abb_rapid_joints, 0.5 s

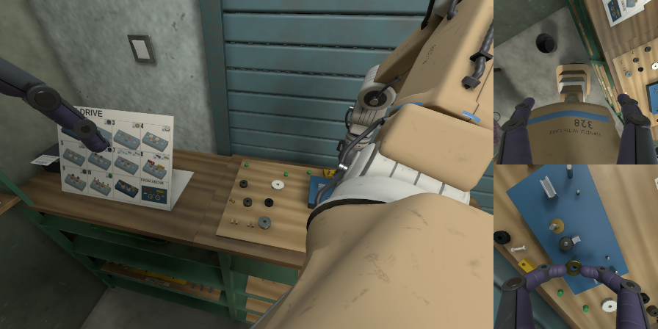R joints 9 132 -72 115 -22 19 16, 93 -620 85, 0 0 -100, 19 98 0, 18, tips 0 -21 130, 0 14 131. L joints 166 -19 -131 64 -2 93 -40, 280 -46 437, 0 0 -100, 0 -100 0, 126, tips 0 75 146, 0 -74 147. Torso joints 514. Base. Head -54 40. Camera 67 -73 543, 44 -62 -65, -81 -58 0
T_ROB_R: MoveAbsJ [9.0,132.4,-72.2,114.9,-22.2,19.2,16.3], vmax, fine, tool0;
T_ROB_R: g_MoveTo 17.9;
T_ROB_R: Set_thumb [0.0,-20.7,130.1];
T_ROB_R: Set_index [0.0,13.8,130.7];
T_ROB_L: MoveAbsJ [165.9,-18.5,-130.6,63.6,-1.6,92.6,-39.7], vmax, fine, tool0;
T_ROB_L: g_MoveTo 126.1;
T_ROB_L: Set_thumb [0.0,74.6,146.0];
T_ROB_L: Set_index [0.0,-74.0,146.6];
Set_torso [514.2];
Set_base [0.0,0.0,0.0];
Set_head [-54.3,40.1];

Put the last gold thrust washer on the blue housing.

T_ROB_R: MoveAbsJ [9.1,130.9,-72.6,115.0,-21.7,17.4,16.1], vmax, fine, tool0;
T_ROB_R: g_MoveTo 3.0;
T_ROB_R: Set_thumb [0.0,-17.7,128.8];
T_ROB_R: Set_index [0.0,8.7,128.4];
Set_base [0.1,-0.1,0.0];
